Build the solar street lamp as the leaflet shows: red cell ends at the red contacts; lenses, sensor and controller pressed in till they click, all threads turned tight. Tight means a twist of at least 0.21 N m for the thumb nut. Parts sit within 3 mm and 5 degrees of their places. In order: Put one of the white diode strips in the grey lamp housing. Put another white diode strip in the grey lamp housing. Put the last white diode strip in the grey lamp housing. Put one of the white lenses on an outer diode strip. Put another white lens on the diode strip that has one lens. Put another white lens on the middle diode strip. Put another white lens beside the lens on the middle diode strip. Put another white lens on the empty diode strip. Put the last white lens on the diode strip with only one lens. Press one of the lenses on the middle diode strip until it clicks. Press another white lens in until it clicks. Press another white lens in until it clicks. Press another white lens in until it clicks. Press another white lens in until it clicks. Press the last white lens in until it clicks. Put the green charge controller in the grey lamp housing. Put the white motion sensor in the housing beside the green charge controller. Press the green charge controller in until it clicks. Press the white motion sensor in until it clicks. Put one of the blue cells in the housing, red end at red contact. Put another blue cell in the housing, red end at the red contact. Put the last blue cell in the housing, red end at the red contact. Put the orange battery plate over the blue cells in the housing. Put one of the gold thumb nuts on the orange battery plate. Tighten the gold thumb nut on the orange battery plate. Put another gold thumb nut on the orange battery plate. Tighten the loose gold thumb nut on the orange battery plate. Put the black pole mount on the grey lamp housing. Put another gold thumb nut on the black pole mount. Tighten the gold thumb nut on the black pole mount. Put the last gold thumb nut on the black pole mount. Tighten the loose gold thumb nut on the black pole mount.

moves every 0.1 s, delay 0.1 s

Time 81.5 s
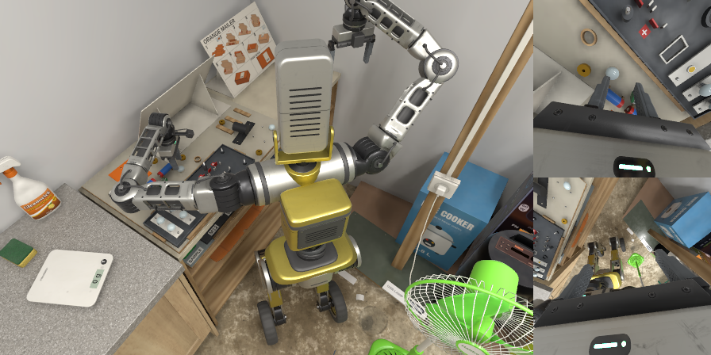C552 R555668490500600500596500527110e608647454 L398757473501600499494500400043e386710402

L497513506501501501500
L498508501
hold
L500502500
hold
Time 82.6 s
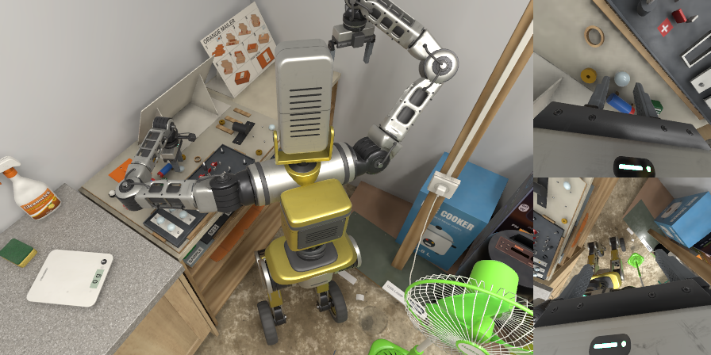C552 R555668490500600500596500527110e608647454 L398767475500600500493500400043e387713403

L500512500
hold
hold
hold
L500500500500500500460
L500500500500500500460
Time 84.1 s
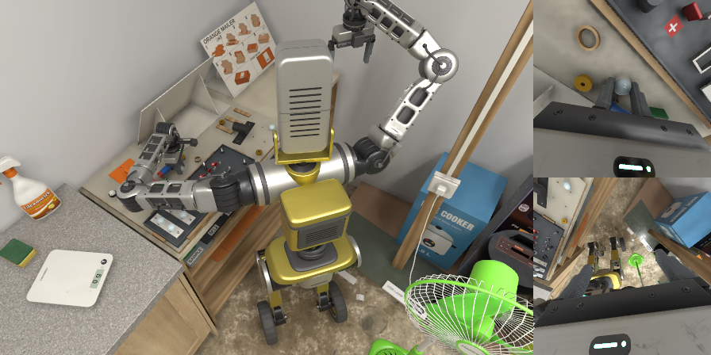C552 R555668490500600500596500527110e608647454 L398768474500600500492500400029e387713402

L510468458
L513474444
L515485438
L515497439
L513506446499499499500
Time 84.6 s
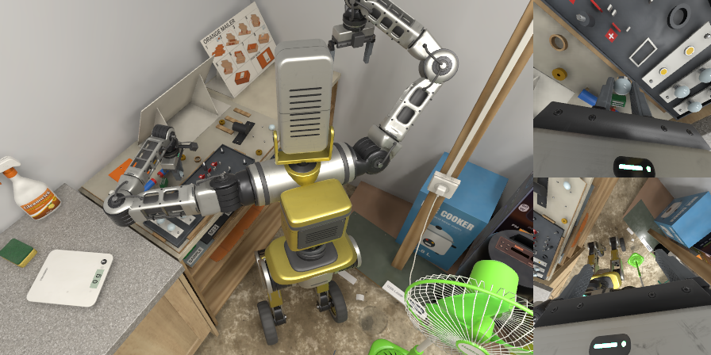C552 R555668490500600500596500527110e608647454 L406756446499600501492501400029e387701376

L509512464
L504513483
L501511494
L500507498
hold
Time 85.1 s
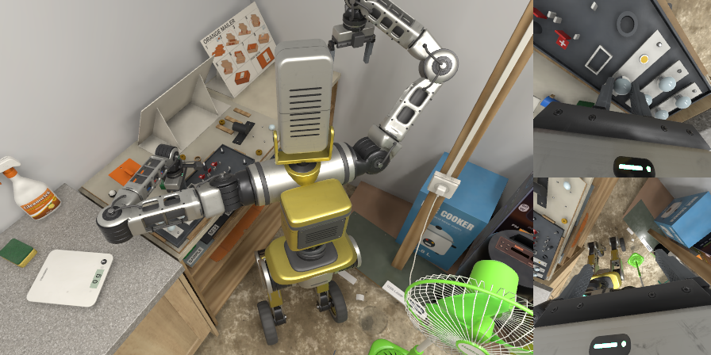C552 R555668490500600500596500527110e608647454 L409762436500600500493500400029e390695367

L500501500
hold
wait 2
L500503501
L500506501
L500509500
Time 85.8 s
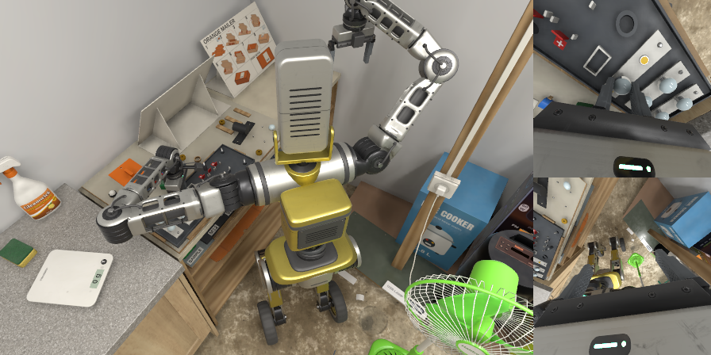C552 R555668490500600500596500527110e608647454 L409763436500600500493500400029e390696367

L500510500
L500507500
hold
hold
L500502500500500500513
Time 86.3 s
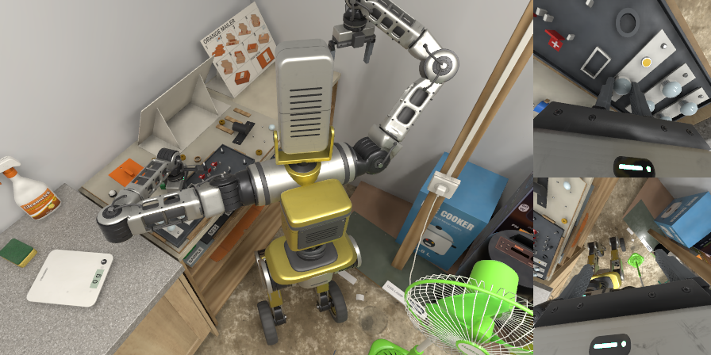C552 R555668489500600500596500527110e608647454 L409765436500600500493500400029e390696368

L500501500
L500500500
L501497500
L501489501
L504482504500499500500
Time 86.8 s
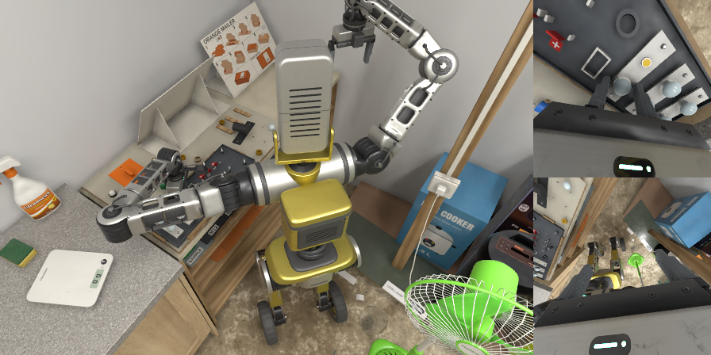C552 R555668490500600500596500527110e608647454 L409763436500600500493500400042e390696368

L517479517500494499500
L531480532500489498500
L540485542500486497500
L544489546500485497500e496527571
L545492548500484497500
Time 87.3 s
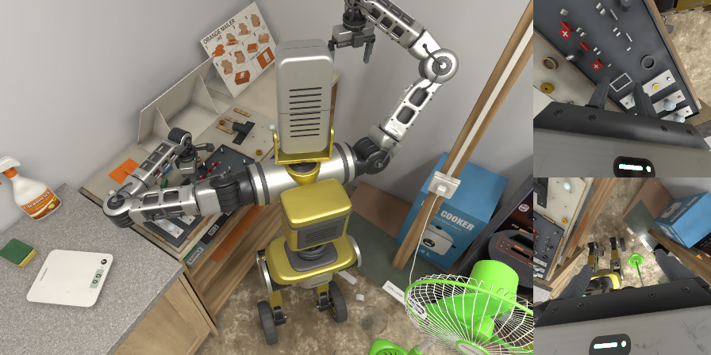C552 R555668490500600500596500527110e608647454 L427754457504600501515500401042e385707392

L546493549501484497500
L547496548501484496500
L547497548501484496500
L546498548501484497500
L546499548502484497500
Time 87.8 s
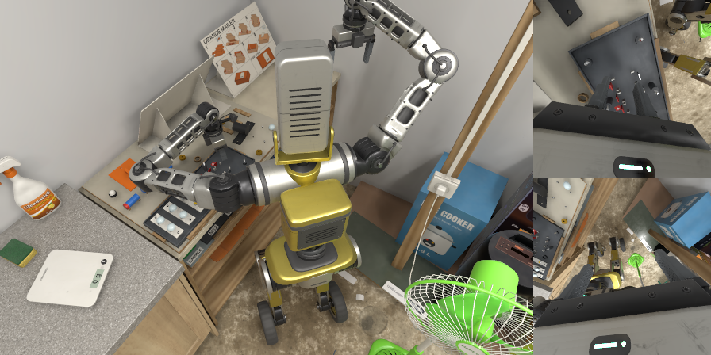C552 R555668490500600500596500527110e608647454 L448752481509600503541500409042e395715429

L546501549503484497500
L546502549503484497500
L546502549502484497500
L546503549503484497500
L545506549503484497500
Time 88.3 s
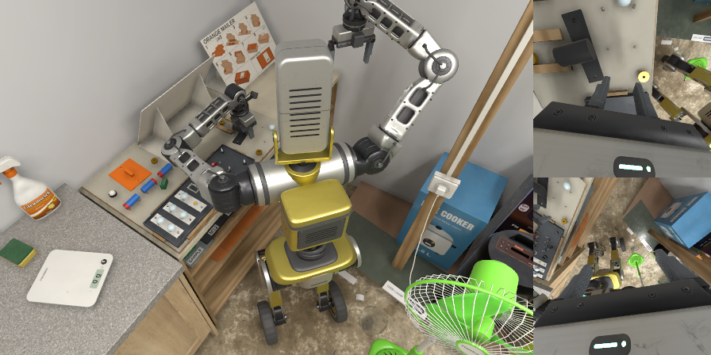C552 R555668490500600500596500527110e608647454 L475753511512599511569500427042e417716453

L544507549503484497500
L540510545503485498500
L533513537503488499500
L520514524503492499500
L508514511
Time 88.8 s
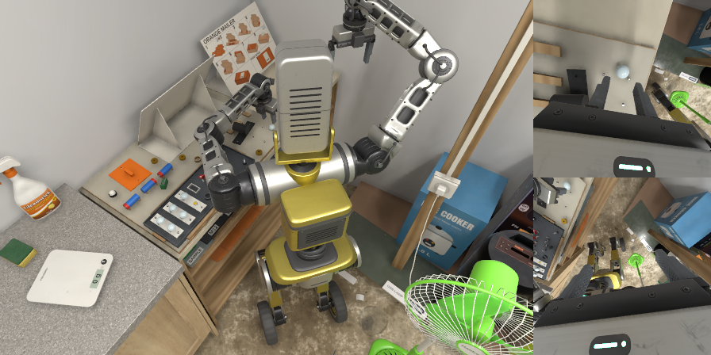C552 R555668490500600500596500527110e608647454 L491758529511598516582500443042e441715464

L501511504
L499507502
hold
L499502500
hold
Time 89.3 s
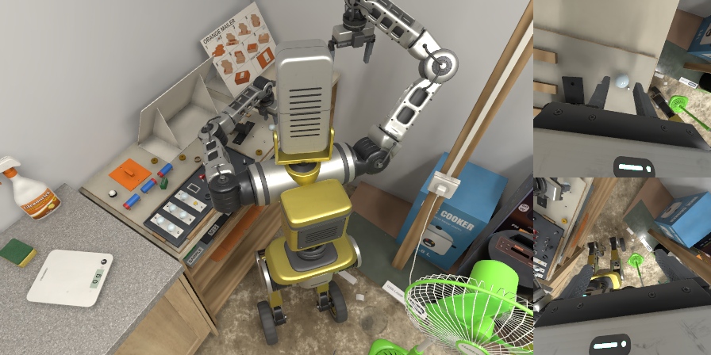C552 R555668490500600500596500527110e608647454 L491761531511598517583500444042e441716464

hold
hold
L500510500
L501520499
L501523499500500499500
L500520500
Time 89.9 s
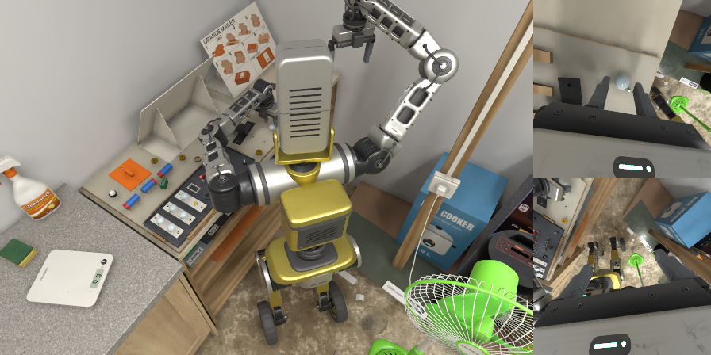C552 R555668490500600500596500527110e608647454 L491767530512598517582500443042e441719463

L499512500
hold
hold
L500500500500500500460
L500500500500500500460
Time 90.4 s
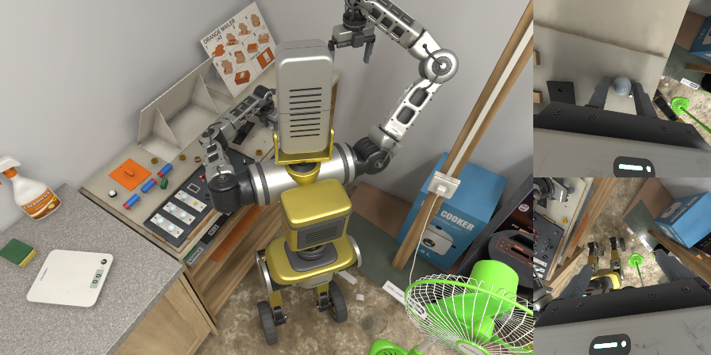C552 R555668490500600500596500527110e608647454 L491771530512598517583500444030e441721463

L500500500500500500470
hold
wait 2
L499491498
L496481494500501500500
L485474480500506500500
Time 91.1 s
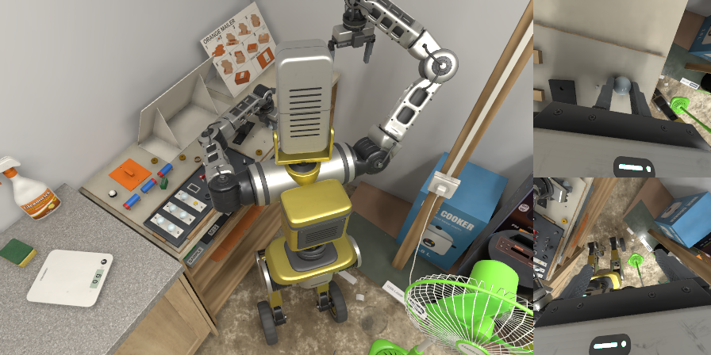C552 R555668490500600500596500527110e608647454 L490765528513598517582500442028e439719463

L473472466499511500500
L465476455499514500500
L462482450499515500500
L461488448499516500500
L460490447499516500500
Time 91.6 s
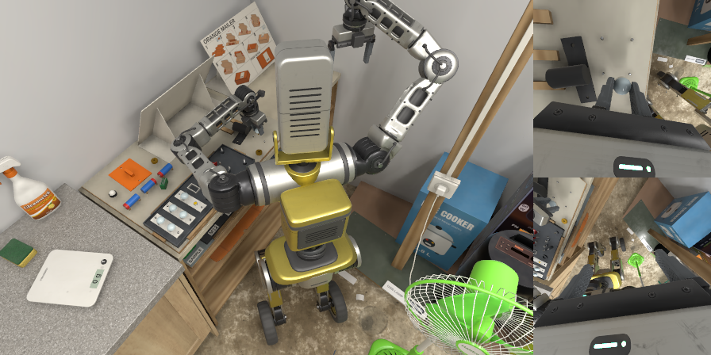C552 R555668490500600500596500527110e608647454 L473755505516598514566500425028e413718449

L460493447499517500500
L460495447499517500500
L460496447499517500500
L460497446499516500500
L459499446500516500500
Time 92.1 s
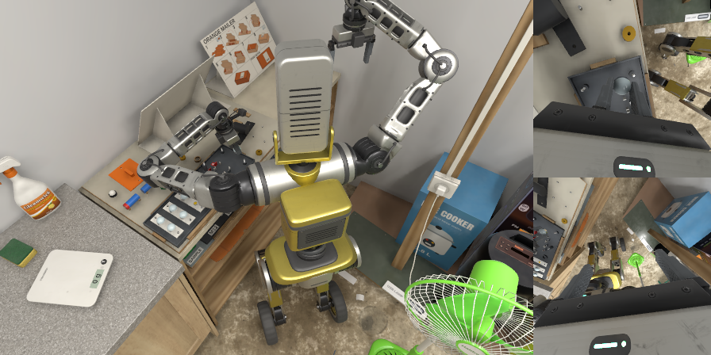C552 R555668490500600500596500527110e608647454 L453752476520598509540500409028e392716422

L459500446500517500500
L459501447499517500500
L460503447499517500500
L460505447499516500500
L460506448499516500500
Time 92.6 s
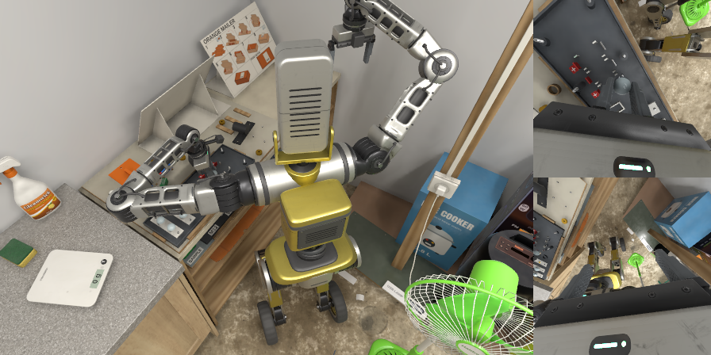C552 R555668490500600500596500527110e608647454 L432753446521598503511500401028e386704382

L464509453500514500500
L470512461500512501500
L481513476500508501500
L491513489
L497510497499501500500
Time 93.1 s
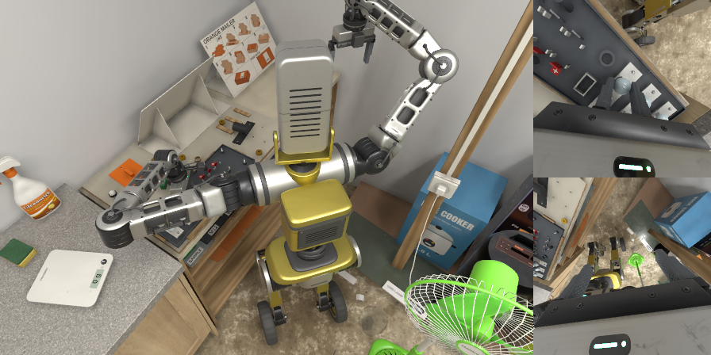C552 R555668490500600500596500527110e608647454 L420759429521598499493500400028e394690361

L499506499
L500503501
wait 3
L500500500
hold
hold
L500503500
